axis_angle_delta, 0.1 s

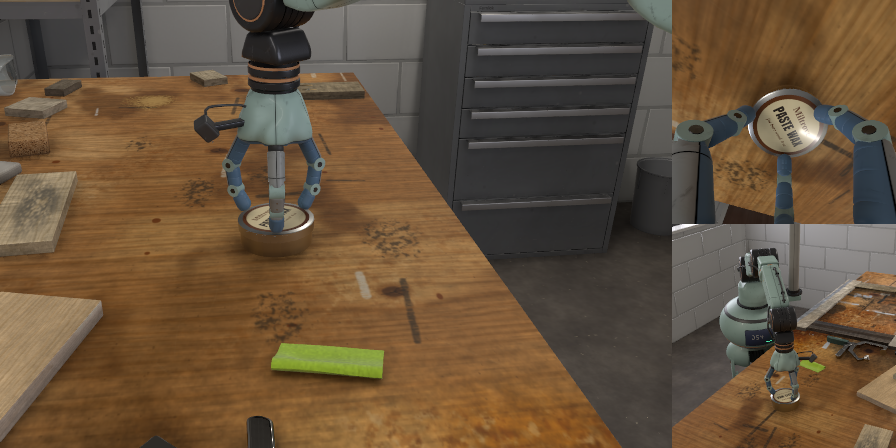R 672 -43 54, 2 1 -100, 69 -73 0, 71, tips 0 -43 148, 38 22 148, -37 22 148. Camera 148 537 401, 54 -73 -43, -80 -60 1

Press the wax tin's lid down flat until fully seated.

position: -2.6 2.0 1.7; rotation: 0.34 -0.90 0.28 7.1; gripper: 5.1; thumb: 0.0 1.0 -0.2; index: -1.2 -0.7 -0.3; middle: 1.2 -0.7 -0.3
